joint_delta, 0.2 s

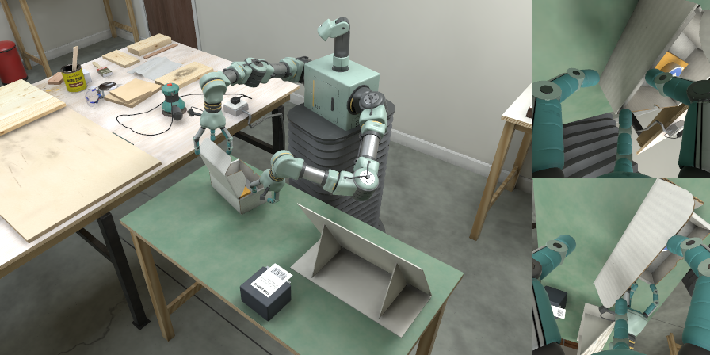R joints 113 -10 -108 23 -105 118 -8, 643 1 274, 13 0 -99, -99 -1 -13, 111, tips 0 -64 147, 55 32 147, -55 32 146. L joints 66 42 -58 98 -117 98 -10, 513 132 77, 2 -53 -85, 86 -43 28, 60, tips 0 39 146, 32 -18 146, -35 -13 145. Torso joints 283. Base. Camera 1279 1291 1236, -44 -65 -62, -81 58 -4

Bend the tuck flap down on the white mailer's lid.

R489504499516502503509500t500500500i501499500m500500501 L497494485489486504506484t500497500i498501500m505496501 B500500500
